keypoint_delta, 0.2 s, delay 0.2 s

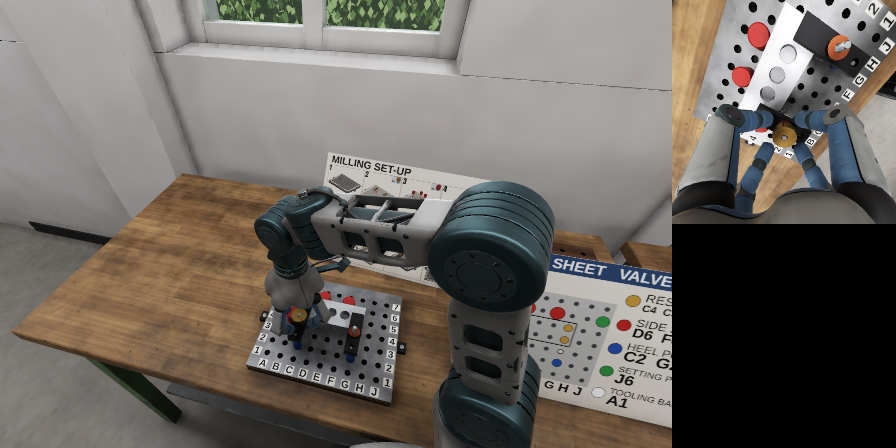R -78 584 345, 0 100 0, -49 0 -87, 47, tips 0 -33 158, 33 0 157, 0 33 158, -33 0 158. Base. Head 14 43. Camera 1552, 0 68 73, 100 0 0

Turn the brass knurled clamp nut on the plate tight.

R500500500452500500547500500t500502499i499500499m500498499r502500499 E499500
